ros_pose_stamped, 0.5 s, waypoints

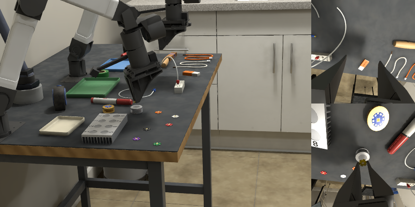R 393 -91 43, 21 12 -97, -51 86 0, 19. L 396 295 119, 1 0 -100, 1 100 0, 75. Camera 793 -1476 501, -23 92 -32, 97 22 -5
right_pose: {position: {x: 0.3934, y: -0.0912, z: 0.0433}, orientation: {x: -0.263, y: 0.957, z: 0.032, w: 0.118}}
right_gripper: {position: 0.0190}
left_pose: {position: {x: 0.3964, y: 0.2952, z: 0.1186}, orientation: {x: 0.004, y: 1.000, z: 0.000, w: 0.004}}
left_gripper: {position: 0.0750}

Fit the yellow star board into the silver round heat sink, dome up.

right_pose: {position: {x: 0.3940, y: -0.0904, z: 0.0342}, orientation: {x: -0.264, y: 0.956, z: 0.031, w: 0.124}}
right_gripper: {position: 0.0177}
left_pose: {position: {x: 0.3963, y: 0.2952, z: 0.1186}, orientation: {x: 0.004, y: 1.000, z: 0.000, w: 0.004}}
